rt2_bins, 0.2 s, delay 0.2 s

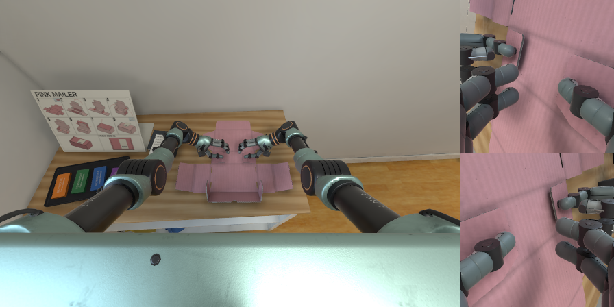R 545 -64 46, -10 81 -58, 20 58 79, 35, tips 0 -28 146, 12 24 147, -12 24 147. L 545 31 46, -11 -81 -58, -20 58 -79, 34, tips 0 27 146, 12 -24 147, -12 -24 147. Base. Head 0 60. Camera 121 0 770, 50 0 -86, 0 -100 0

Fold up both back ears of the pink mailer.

0 129 112 137 109 132 135 198 128 131 128 128 125 128 128 124 128 129 144 137 147 132 123 199 128 124 128 128 131 128 128 131 128 128 128 128 128 128
